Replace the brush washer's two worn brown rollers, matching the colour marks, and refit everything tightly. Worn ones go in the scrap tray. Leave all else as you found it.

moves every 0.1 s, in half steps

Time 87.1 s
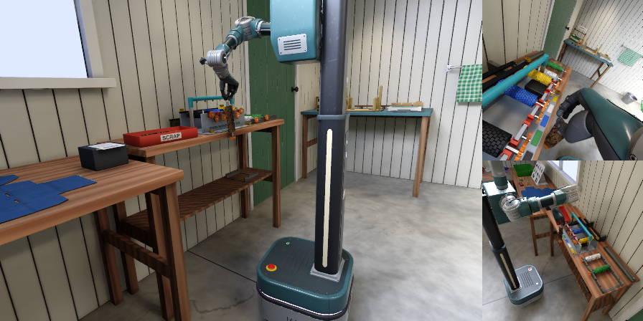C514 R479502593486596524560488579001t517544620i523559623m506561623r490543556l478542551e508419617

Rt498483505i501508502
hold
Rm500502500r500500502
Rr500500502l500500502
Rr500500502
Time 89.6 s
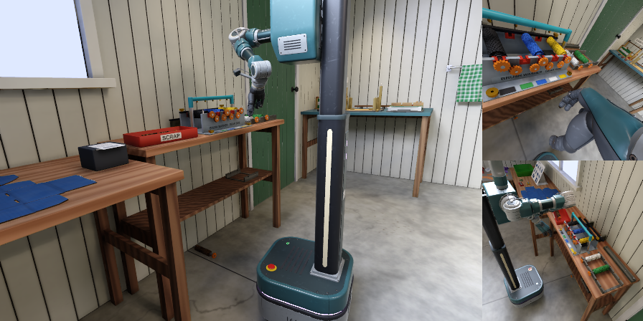C514 R508521572479598502504498600059t515510625i524584626m506584625r490540566l479539560e501434610

hold
R501500498
hold
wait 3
R500500496
hold
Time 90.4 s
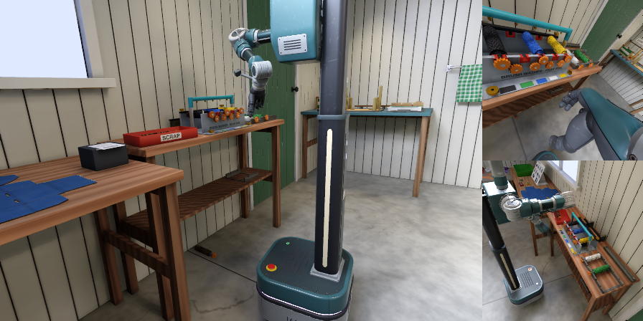C514 R508522571479598502504499600059t515510625i524584626m506584625r490540566l479539560e501434609

R499498497500498500500
R501498498
hold
B496500500
B485500500
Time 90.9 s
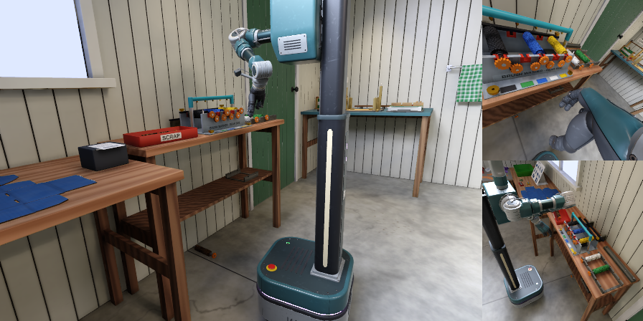C514 R508522571480598502503499600059t515510625i524584626m506584625r490540566l479539560e501434609

B468500500
B454500501
B445500501
B445500501
B451500500
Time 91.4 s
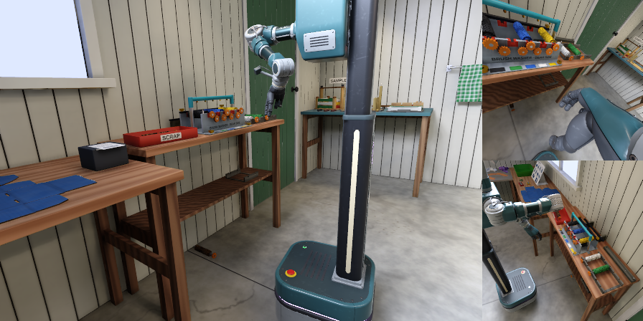C514 R531521559479598502502499600059t515510625i524584626m506584625r490540566l479539560e520434598

B464500500
B481500500
hold
hold
hold
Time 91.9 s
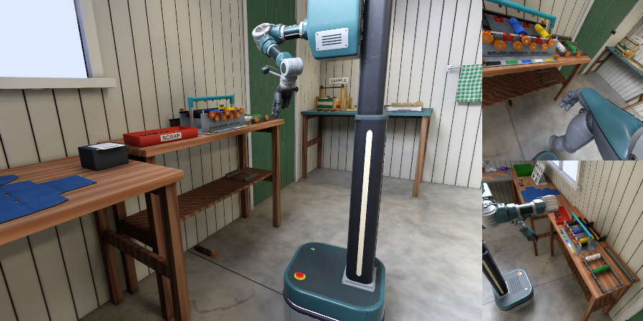C514 R536522556479598502503499600059t515510625i524584626m506584625r490540566l479539560e529434594

hold
hold
hold
hold
hold
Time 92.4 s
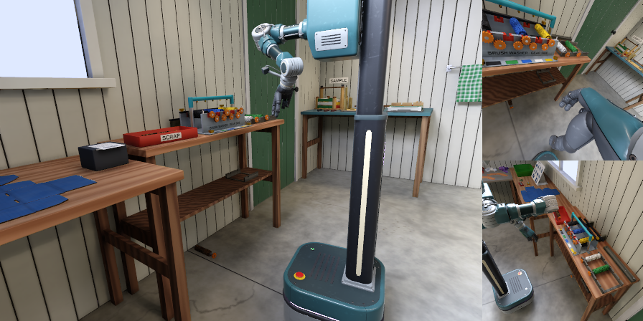C514 R536521556479598502503499600059t515510625i524584626m506584625r490540566l479539560e529434594

hold
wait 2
R502504496
R502510496e499510502
R501516498e501516503
R501522498e501524503
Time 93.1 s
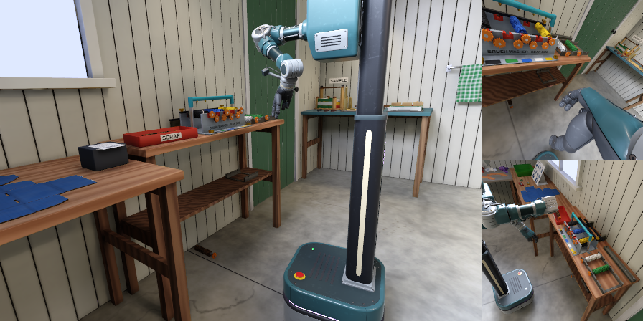C514 R536523556479598502503499600059t515510625i524584626m506584625r490540566l479539560e529436594

R501530498e501530503
R502536496e500536500
R500542496e500540500
R499546497e500542500
R501546498e500544500
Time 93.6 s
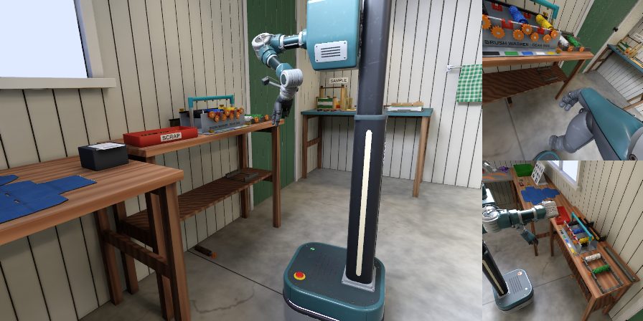C514 R536533556479598502503499600059t515510625i524584626m506584625r490540566l479539560e529446593

R501546498e501544503
R501546498e501546503
R501546498e501546503
R502546496e500546500
R502546496e500546500
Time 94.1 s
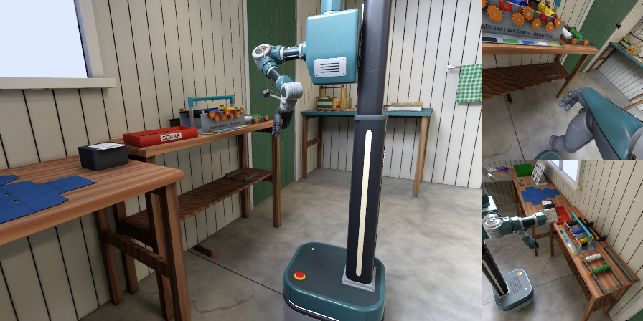C514 R536546556479598502503499600059t515510625i524584626m506584625r490540566l479539560e529458593

R499546497e501546503
R501544498e503546504
R501542498e501542503
R501542498e500542500
R501546498e500544500
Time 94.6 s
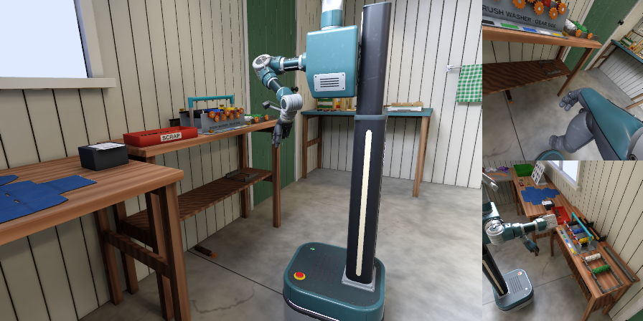C514 R536557556479598502503499600059t515510625i524584626m506584625r490540566l479539560e529470593

R501548498e501548503
R501548498e501550503
R499548497e502550501
R500546496e499544502
R502542496e500542500
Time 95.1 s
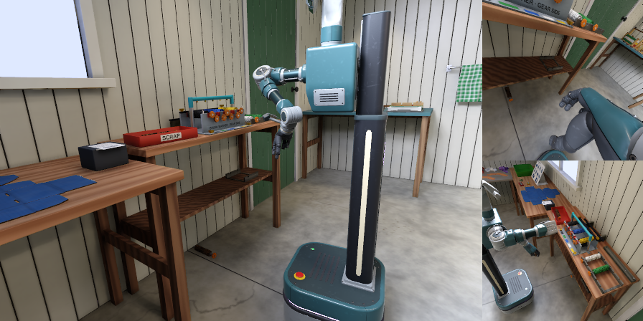C514 R536570556479598502503499600059t515510625i524584626m506584625r490540566l479539560e529482594

R501540498e502542501
R501542498e501542503
R501546498e500544500
R501544498e500542500
R501540498e501540503
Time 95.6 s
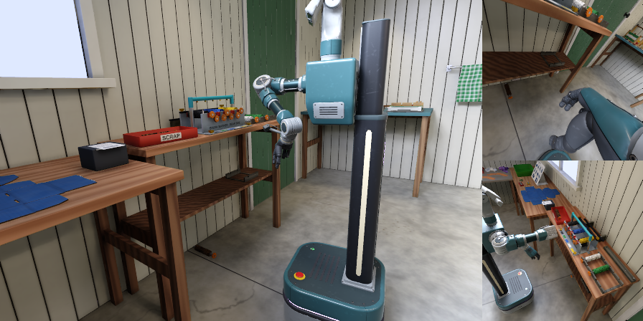C514 R536581556479598502503499600059t515510625i524584626m506584625r490540566l479539560e529493593

R501542498e501542503
R501546498e501546503
R501546498e501546503
R501548498e502550501
R501544498e500544500
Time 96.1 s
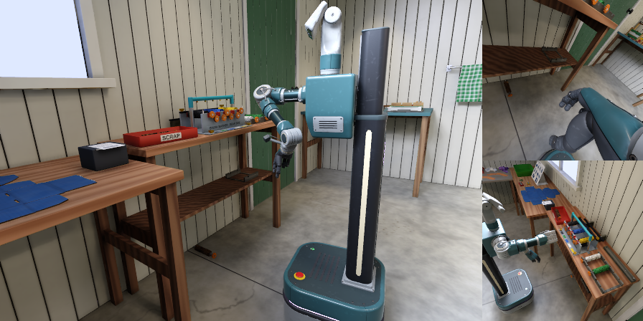C514 R536593556479598502503499600059t515510625i524584626m506584625r490540566l479539560e529505594

R501546498e500544500
R499546497e500544500
R501546498e501548503
R501544498e501546503
R501546498e501546503
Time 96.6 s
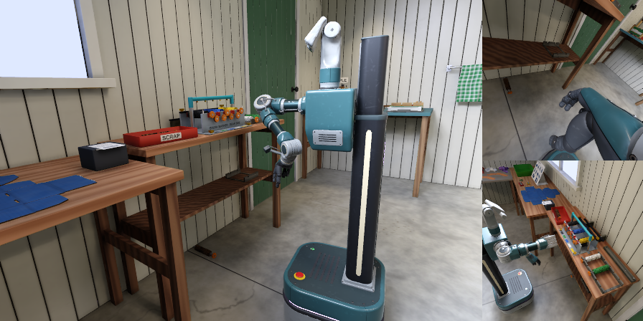C514 R536605556479598502503499600059t515510625i524584626m506584625r490540566l479539560e529517594

R499546497e500546500
R501548498e500548500
R501546498e501546503
R501540498e501540503
R500534500e501534503
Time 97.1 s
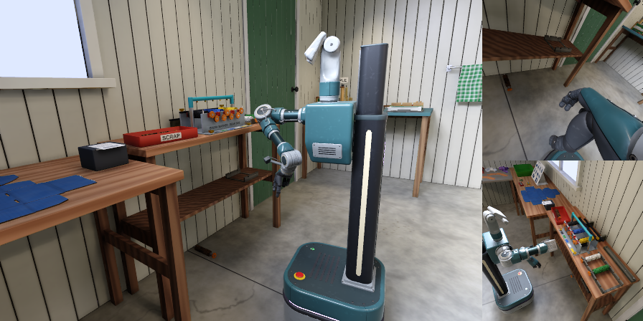C514 R536617556479598502503499600059t515510625i524584626m506584625r490540566l479539560e529529594

R500528500e503530504
R501520498e501524503
R501512498e502514501
hold
hold
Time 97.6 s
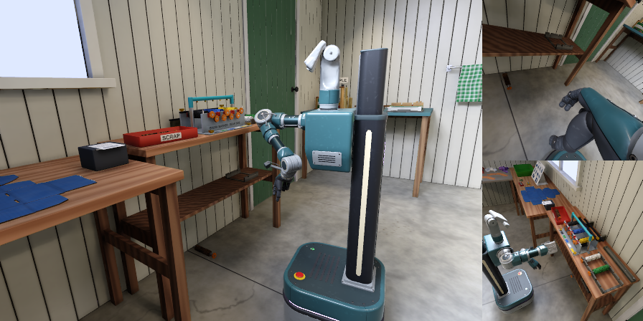C514 R536621556479598502503499600059t515510625i524584626m506584625r490540566l479539560e529534594

hold
hold
R501502498
R501504498
R501510498e500510500
R501518498e499518502
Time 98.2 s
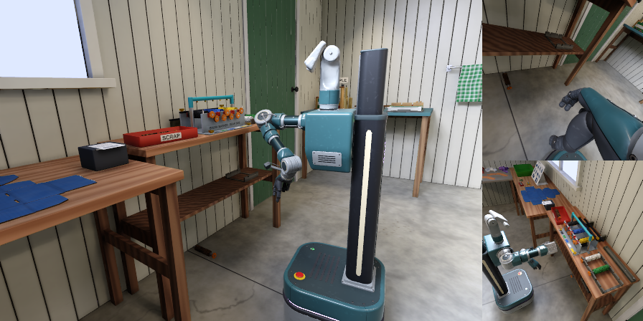C514 R536623556479598502503499600059t515510625i524584626m506584625r490540566l479539560e529535594

R501526498e501524503
R499532497e502532501
R499538497e502538501
R500546500e502546501
R500552500e502550501
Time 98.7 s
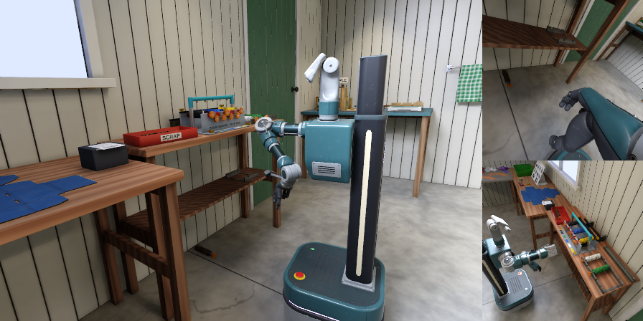C514 R536633556479598502503499600059t515510625i524584626m506584625r490540566l479539560e529544594

R500558500e500556500
R501558498e499556497
R501550498e500550500
R501540498e502544501
R501544498e500544500
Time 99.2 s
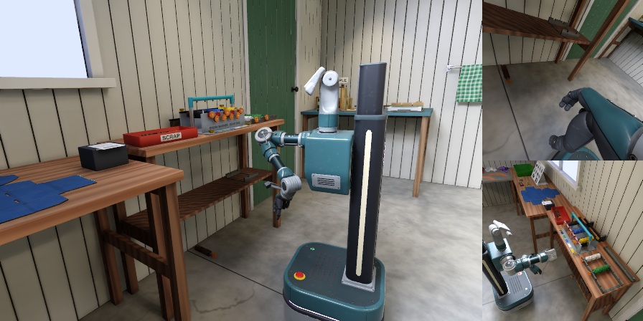C514 R536646556479598502503499600059t515510625i524584626m506584625r490540566l479539560e529557594

R501546498e500546500
R501544498e500544500
R500540500e501540503
R500542500e500542500
R501546498e500546500
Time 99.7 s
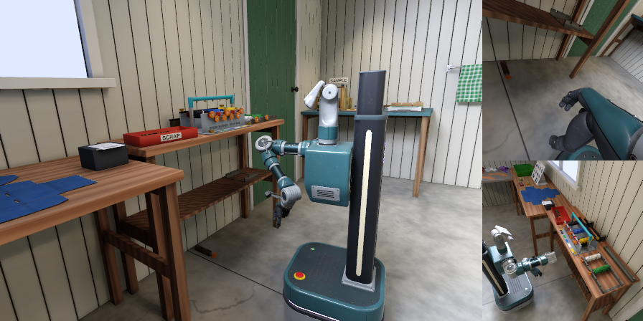C514 R536658556479598502503499600059t515510625i524584626m506584625r490540566l479539560e529568594

R501548498e500550500
R501548498e500550500
R500548500e501550503
R500548500e502550501
R500550500e501548503
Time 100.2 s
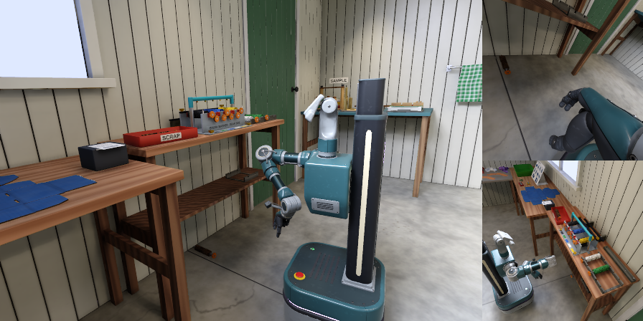C514 R536670556479598502503499600059t515510625i524584626m506584625r490540566l479539560e529581594

R501546498e500546500
R501540498e500542500
R499540497e500542500
R498544499e500544500
R500548500e500548500
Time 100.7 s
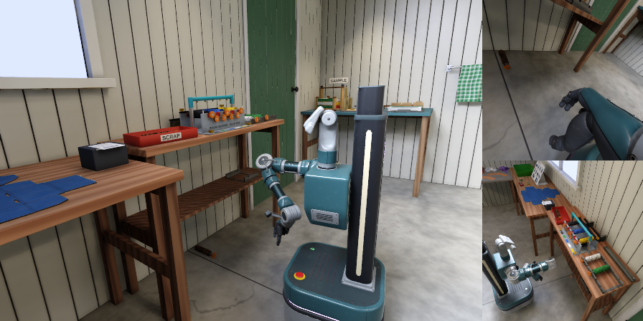C514 R536682556479598502503499600059t515510625i524584626m506584625r490540566l479539560e529593594

R500546500e502548501
R501544498e500546500
R501542498e500544500
R500546500e500546500
R500548500e500546500
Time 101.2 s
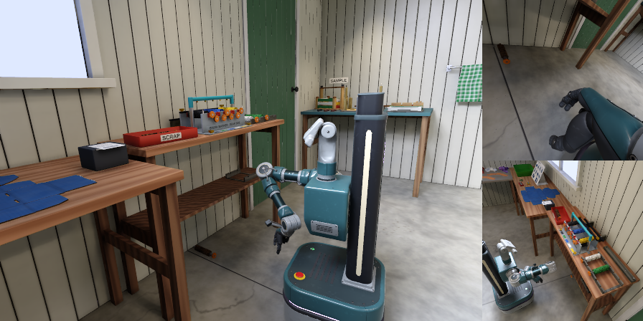C514 R536694556479598502503499600059t515510625i524584626m506584625r490540566l479539560e529605594

R500548500e500548500
R501546498e500548500
R500542500e501544503
R500534500e503538504
R500526500e503530504
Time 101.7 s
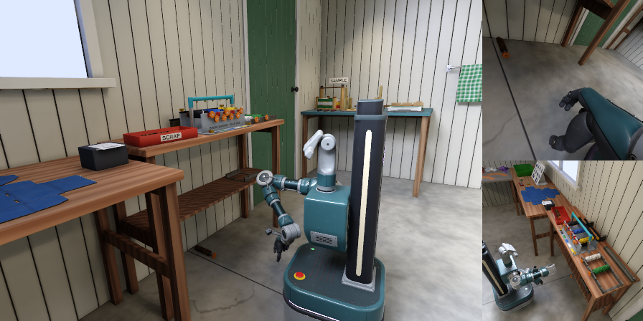C514 R536704556479598502503499600059t515510625i524584626m506584625r490540566l479539560e529616594

R501520498e499522502
R501512498
hold
hold
R500502500
hold
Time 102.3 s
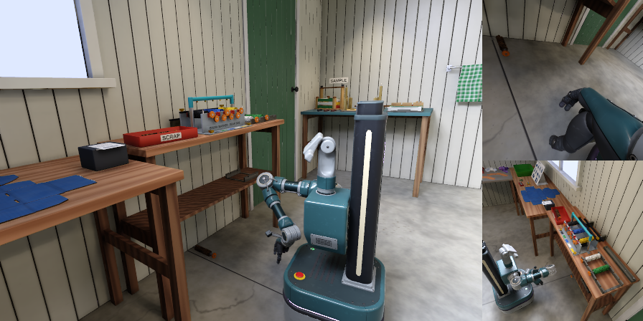C514 R536706555479598502503499600059t515510625i524584626m506584625r490540566l479539560e529619594

hold
R486506515502504501500e512510524
R469512531501510503500e529518544
R449520548503514504500
R435526561503518504500
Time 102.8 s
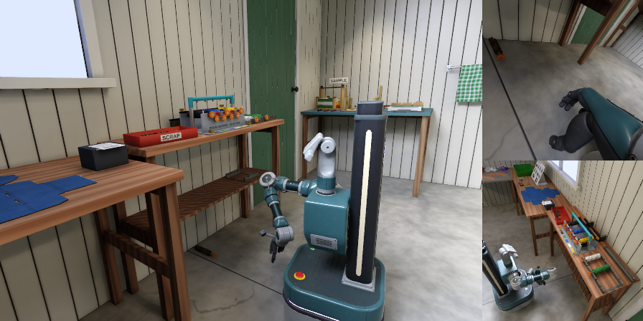C514 R529709563478597505510498599059t515510625i524584626m506584625r490540566l479539560e534621600

R427530569504520506500
R428528571504522506500
R426528570504522504500
R425528572504522504500
R426528570504522504500e524534523
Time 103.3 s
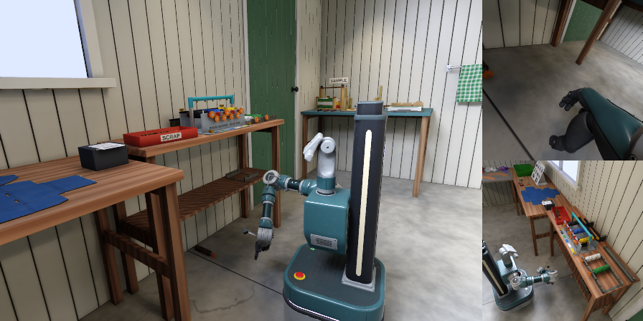C514 R510717582476596512529496595059t515510625i524584626m506584625r490540566l479539560e539620606

R428528571504522504500
R428530571504522504500
R424528571506520505500e502542496
R426528570506520505500e501548494
R428528571504522504500
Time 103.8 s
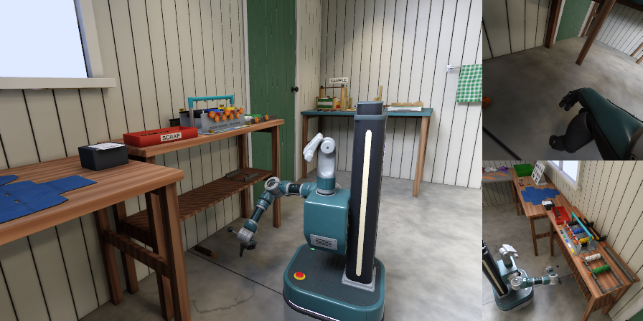C514 R493723599476595519546494589059t515510625i524584626m506584625r490540566l479539560e542631608

R427526569504522504500
R431526566504520504500
R446522553505516503500
R461514537505510503500
R480506517
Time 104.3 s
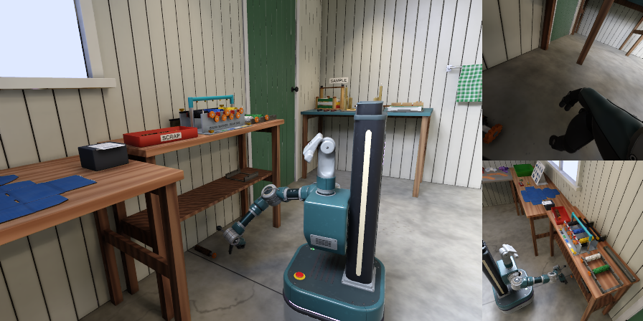C514 R477729614477594526560492580059t515510625i524584626m506584625r490540566l479539560e536639600

hold
hold
R500498500
hold
Re511520505
R498498499e522540509
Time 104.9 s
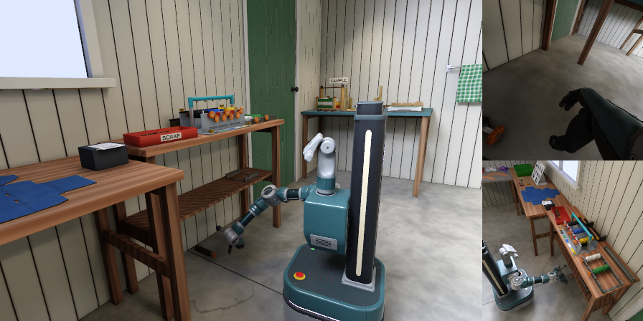C514 R476729615477594527560492580059t515510625i524584626m506584625r490540566l479539560e537640600

Re529550510
Re526550506
Re528552503
R500498500e525548499
R499498502e524546497
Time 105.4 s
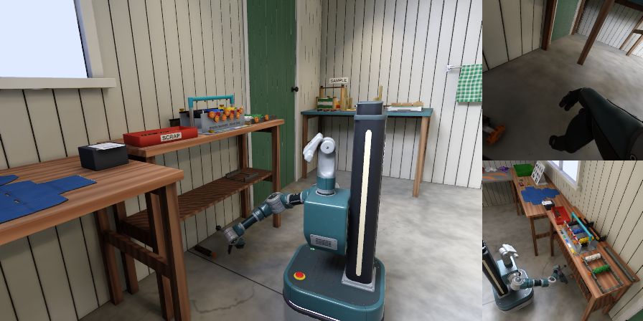C514 R477730614477594526560492580059t515510625i524584626m506584625r490540566l479539560e544653602

R497498501501500503500e522548491
Re522548488
Re522548484
R500498500e521548481
Re515538483
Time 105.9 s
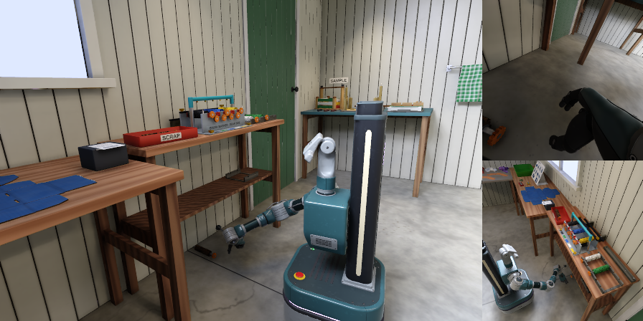C514 R476730615477594526560493580059t515510625i524584626m506584625r490540566l479539560e550664599

R500498500502500501500
hold
hold
hold
B504501500
B514502500
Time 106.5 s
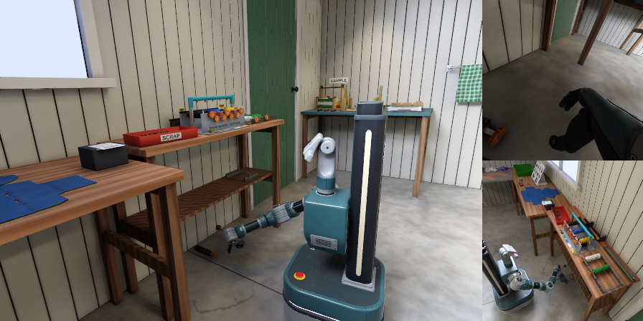C514 R476729615476594526560493580059t515510625i524584626m506584625r490540566l479539560e550667598

B528504500
R500502500 B541506500
B551508500
B558509500
B561509500
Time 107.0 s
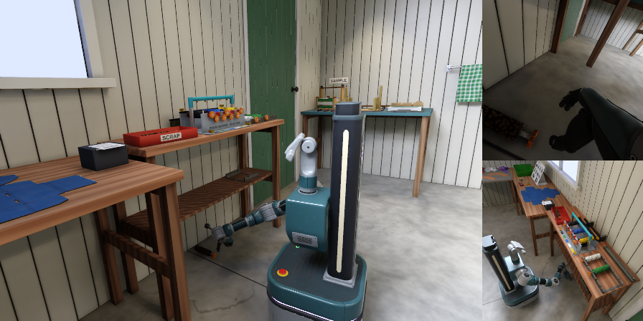C514 R456730622476594526560493580059t515510625i524584626m506584625r490540566l479539560e530667605

B559509500
B554508500
B546507500
B535505500
B522503500
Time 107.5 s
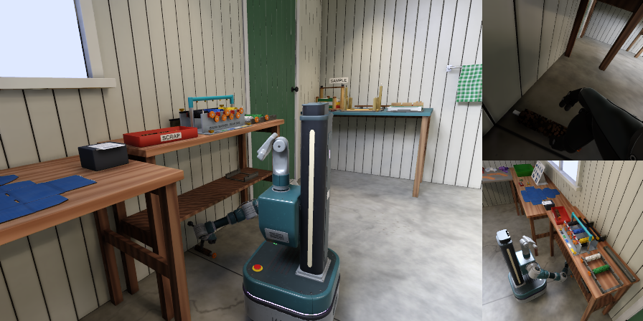C514 R431730631477594526560493580059t515510625i524584626m506584625r490540566l479539560e505667614

hold
hold
hold
hold
hold
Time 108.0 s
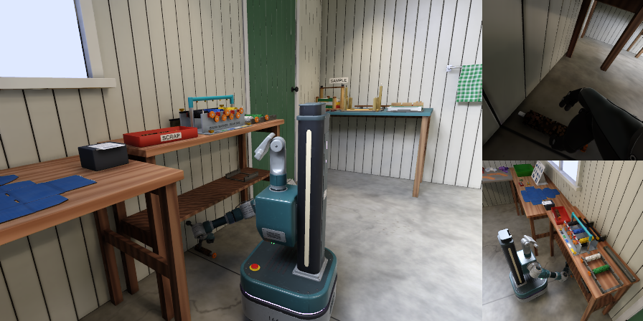C514 R429729632476594526560493580059t515510625i524584626m506584625r490540566l479539560e504667615

hold
hold
R502522501496500500500t500504500i500497500m500497500e496500498 B500500500
R503544499492500498500t500505500i500495500m500495500e492498494
R504552500492500498500e489498490
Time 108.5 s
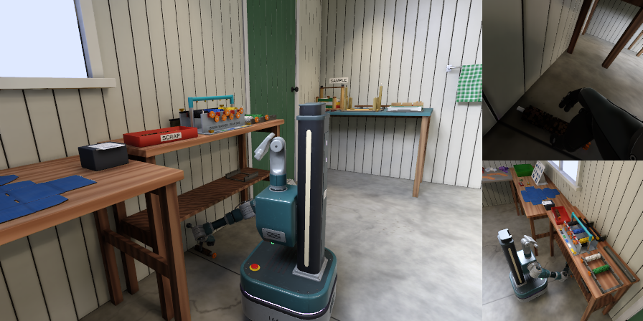C514 R430736632477595523560495580052t515513625i524581626m506580625r490540566l479539560e503667614

R503546499494500499500t500506500l500500499e488496489
R502540501t501519497i499491499m500492498r500501498l500500498e486496488
R498534499t500503500i500497500m500497500r500501500l500500499e484496487
R500520500t500494500i500501500m500501500r500500501l500500501
Rt499490501i501504500m500503501l500500501
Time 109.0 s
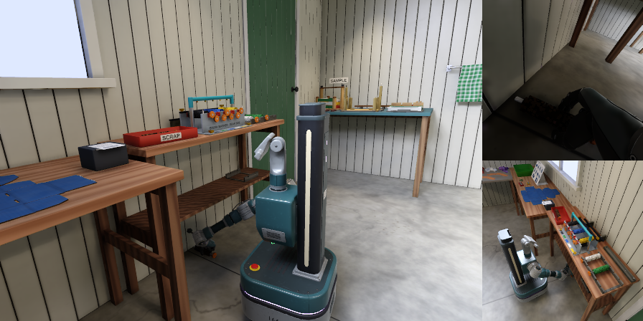C514 R430744632477595521560496580045t515518624i523577625m506577625r490540566l478539559e500666612

Rt500494500
Rt500505500i500493500m500494500
Rt500510500i500489500m500489500
Rt500507500i499498500m500498500
Rt502521495i499493498m499493497r500500498l501501498
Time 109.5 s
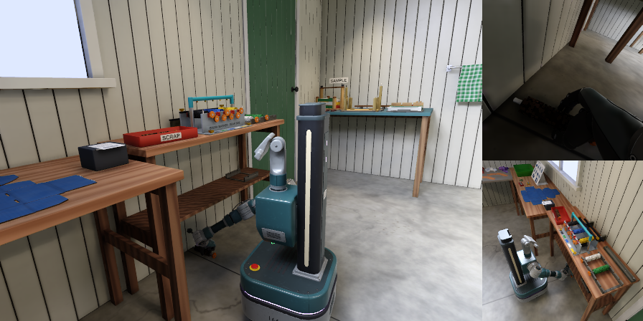C514 R430744632477595521560496580037t515521625i524573625m506573625r490540566l478539560e500666612

Rt504537486i498485495m499486493r500500497
Rt505542481i498479494m499480492r500500497l501500497
Rt504541481i498478493r500500497l501500497
Rt505544479i498473492m500476491r500500497
Rt505545478r500500497l500500498
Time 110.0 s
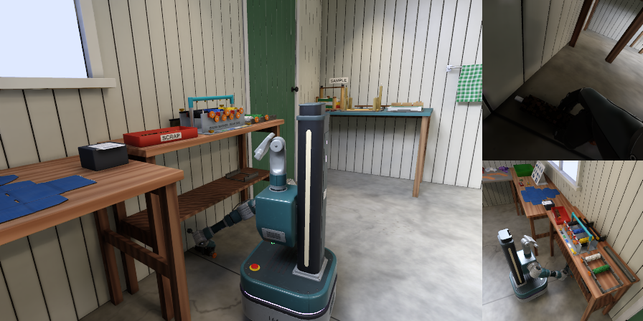C514 R430744632477595521560496580032t515525624i525572625m507572625r490540561l479539555e500666612

Rm499476490r500500497l500500498
Rt505543480i496476493m497478491l500500498
Rt504537485i496481495m497481493r500501497l500501498
Rt504532489i497484496m499484495l500501498
R499496502t503527491i498485496m500486495
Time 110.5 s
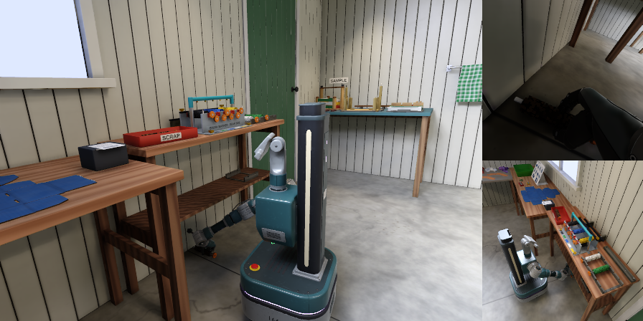C514 R430744632477595521560496580033t514524624i524572625m506572625r490541557l478540552e500666612

Rt503525492m500487495r500501499l500501499
Rt503523493i498486497m499487496
Rt504529490i498484496m499485495r500501499l500501499
Rt505535487i498481495m499482494r499501499
R500494500t505539484i498478494m500481493
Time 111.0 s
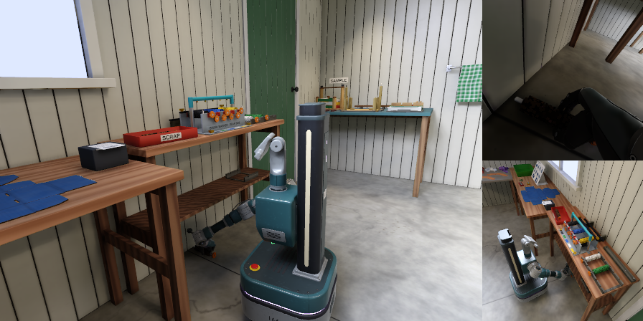C514 R430744632477595521560496580033t515524624i524572625m506571625r490542556l478542551e500666612

R503480499t505540483i498478493m500480492e500486513
R506466496r500501500e499472524
R506458496t504538484i497479494m499481493e499464529
R504462496e497468523
R504474497t504536486i498481494m499483493e497480514
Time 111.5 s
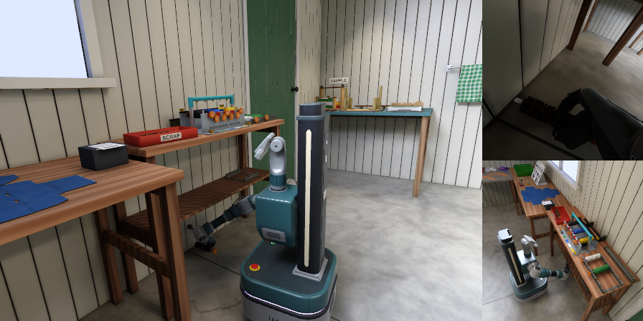C514 R431736631477595521560496580033t515524624i523572625m507571625r490543556l478542551e500659617

Rt504534487i498481495m499483494
Rt504533488i498482495m499484494
Rt504532488
Rt504531489i499483495m500485494 B499500500
B492499500
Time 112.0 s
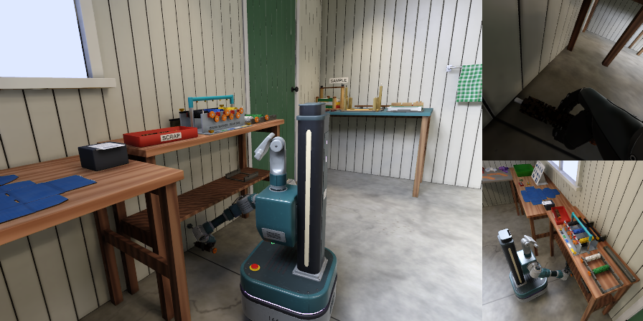C514 R431736631478595521560496580033t515523624i524572625m507571625r490543556l478542551e500658618

Rt503531489 B480497500
Rm499485495 B464495500
B451493500
B442491499
B438490499
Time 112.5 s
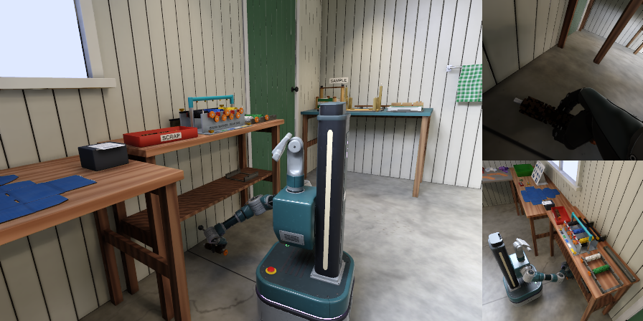C514 R452736624477595521560496580033t515523624i524572625m507571625r490543556l478542551e517658611

B438491499
B442492500
Rt504532488 B450493500
B461494500
B475496500
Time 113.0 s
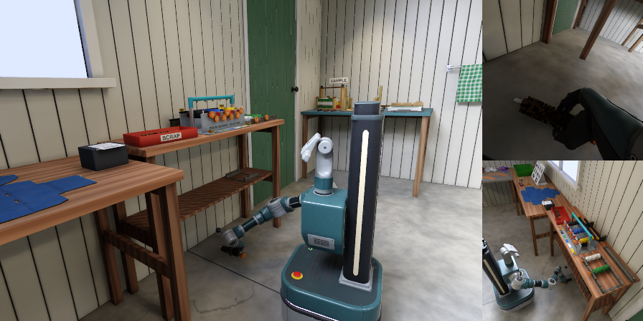C514 R477736615477595521560496580033t515523624i524572625m507571625r490543556l478542551e544658602

Rt504534488i497482495m499484494
hold
hold
R502488479500494500500 B498500500
R502476456502486501500t504535487i498481495
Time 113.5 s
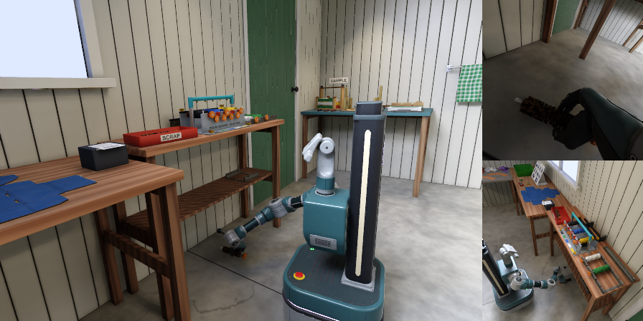C514 R478735611477595520558496582033t515523624i523572625m506571625r490543556l478542551e547658601

R504464430502476501500m499483494e495474513
R503460414503470499500e489464512
R505456402501466498500e479454507
R504456399501464498500e478462500
R505454402503464499500e472460493
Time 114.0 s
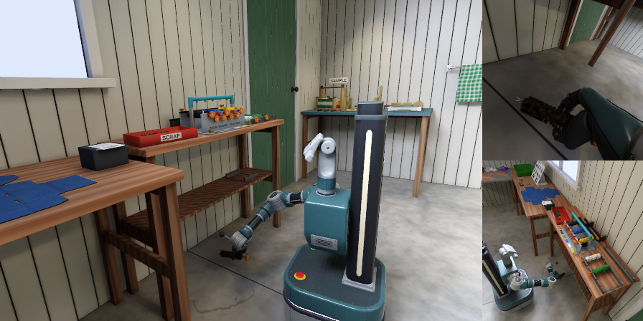C514 R480725588472595515533494594033t515524624i523572625m505571625r490543556l478542551e544650603

R506456400503466499500e467460486
R504454399500466500500e474474485
R503454401500466500500e479488480
R503456401502466501500
R503454401502466501500
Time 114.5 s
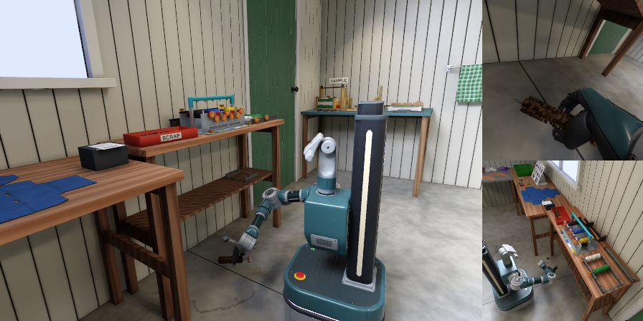C514 R480714562469595508503493600033t515523624i523572625m505571625r490543556l478542551e537643598

R503456401503464499500
R503454401502464501500
R503456401502466501500t503534487i499481495m500484494
R505454402502466501500
R505456402502466501500
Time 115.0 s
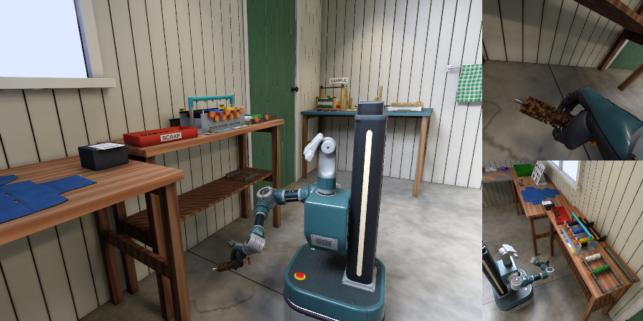C514 R481702537468595500472491595033t514523624i523572625m505571625r490543556l478542551e529638588

R502458407502466501500
R502466425502474501500
R502474447500482500500
R503486472499490502500
hold
